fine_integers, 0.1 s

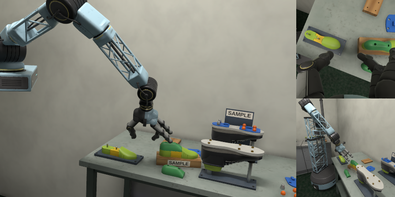R 691 -241 148, 11 41 -91, 96 -30 -2, 73, tips 0 -49 175, 30 124 157, 0 47 178, -30 125 157. Camera 316 -1562 629, 27 94 -21, 96 -26 7
69098,-24141,14837,-22778,-16726,-4896,7314,0,-4930,17542,3034,12437,15671,0,4713,17752,-3034,12471,15651

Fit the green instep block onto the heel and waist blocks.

70472,-25748,14744,-25286,-13758,-5242,7386,0,-4994,17543,3034,12441,15666,0,4806,17756,-3034,12463,15660
